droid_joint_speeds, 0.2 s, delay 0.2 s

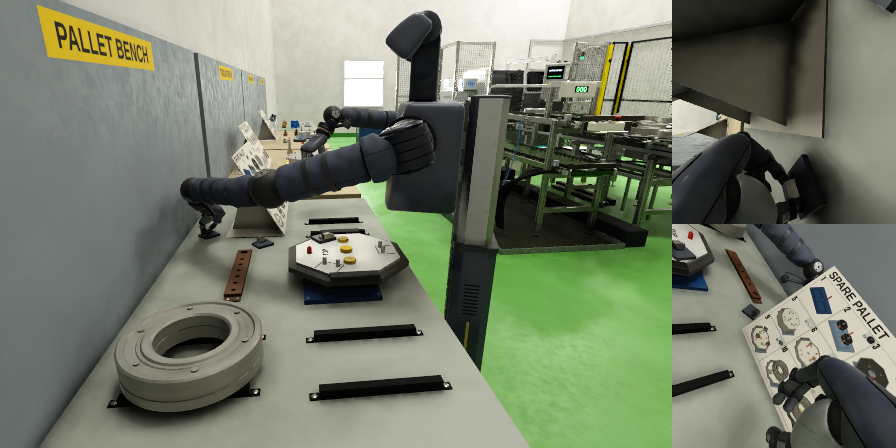R joints 71 84 -65 117 107 -62 -26, 440 -310 171, 0 0 -100, 57 82 0, 22, tips 15 28 124, 24 65 125, 7 65 125, -10 40 66, -21 39 60. L joints 71 7 -72 34 110 -53 -114, 725 -6 23, 54 -19 -82, 35 94 1, 4, tips 16 -34 123, 15 -62 125, 7 -43 69, -9 -40 61, -21 -40 55. Torso joints 690. Base. Camera 12 1100 463, 23 -92 -32, -97 -24 0

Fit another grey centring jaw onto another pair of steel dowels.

[-0.01, 0.00, -0.01, 0.01, -0.01, 0.02, 0.00, 0.77, 0.000, 0.000, 0.000, 0.000, 0.000, 0.000, 0.000, 0.000, 0.000, 0.000, 0.000, 0.000, 0.000, 0.000, 0.000, 0.08, 0.12, -0.23, 0.22, 0.17, 0.08, 0.12, 1.00, 0.000, 0.000, 0.000, 0.000, 0.000, 0.000, 0.000, 0.000, -0.009, -0.005, -0.005, -0.003, -0.002, -0.005, -0.005, 0.006, 0.000, 0.000, 0.00]
